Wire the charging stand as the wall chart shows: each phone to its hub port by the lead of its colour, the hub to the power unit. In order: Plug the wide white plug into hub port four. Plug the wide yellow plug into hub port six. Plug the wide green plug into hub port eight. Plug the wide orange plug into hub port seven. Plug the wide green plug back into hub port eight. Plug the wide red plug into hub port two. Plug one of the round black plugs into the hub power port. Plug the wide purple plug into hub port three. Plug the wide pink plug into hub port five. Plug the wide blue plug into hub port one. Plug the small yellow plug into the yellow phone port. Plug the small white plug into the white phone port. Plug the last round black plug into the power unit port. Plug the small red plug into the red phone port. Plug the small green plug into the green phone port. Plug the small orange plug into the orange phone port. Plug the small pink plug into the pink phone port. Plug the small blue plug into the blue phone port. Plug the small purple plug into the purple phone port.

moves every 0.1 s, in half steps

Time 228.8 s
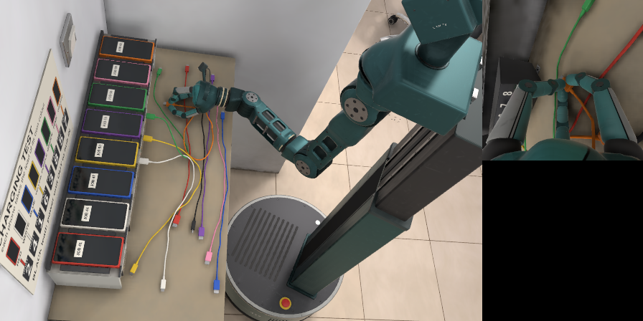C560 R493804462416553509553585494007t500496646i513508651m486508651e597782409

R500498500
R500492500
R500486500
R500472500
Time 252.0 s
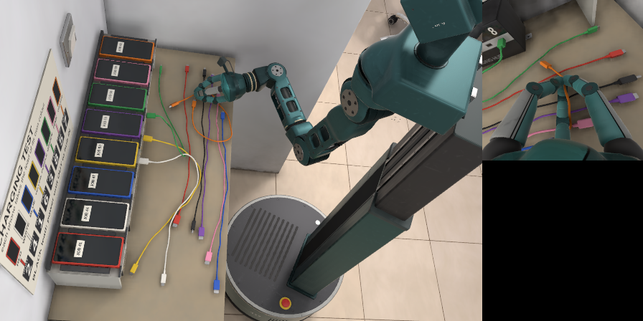C560 R513800470417556506545561565000t500495654i507504655m493504655e596781418

R484502495492500497500
R483502494489500498500
R485502493489502498500
R491502496
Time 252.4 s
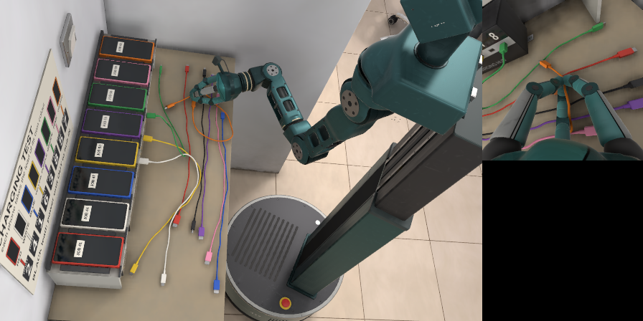C560 R510800469418557502547565560000t500495654i507504655m493504655e595781419

R497500498498500499500
hold
hold
Ri485491491
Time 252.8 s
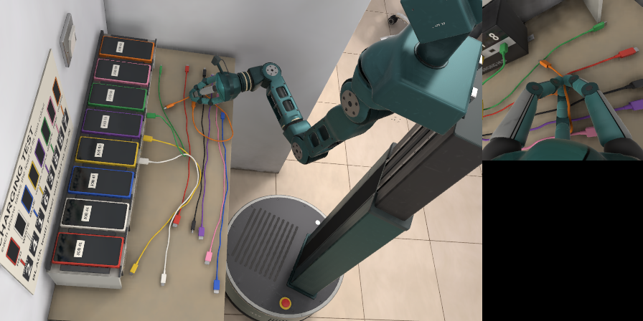C560 R510800468418558502547565560000t500495654i507504655m493504655e595781419

Rt500505496i490494493m509495493
Rt500496498i499500496m500500496
Rt500490499i506503497m494503497
Rt500490500i507504498m493504498
